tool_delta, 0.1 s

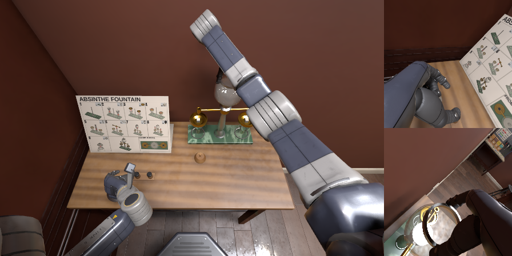R 151 442 552, 2 100 1, 98 -2 20, 88, tips 17 -3 125, 25 100 126, 7 99 126, -10 43 56, -22 42 51. L -261 659 265, 1 71 71, 100 0 0, 26, tips 15 -18 124, 15 -75 126, 6 -44 74, -10 -40 66, -22 -39 60. Base. Head 0 54. Camera 834, 0 81 59, 100 0 0

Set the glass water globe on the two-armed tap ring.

R498500502501500460503t499499500i500500500m500503500r500499500l500500500 L500500500500500500499t500500500i500500500m500500499r500500500l500500500 B500500500 E501500
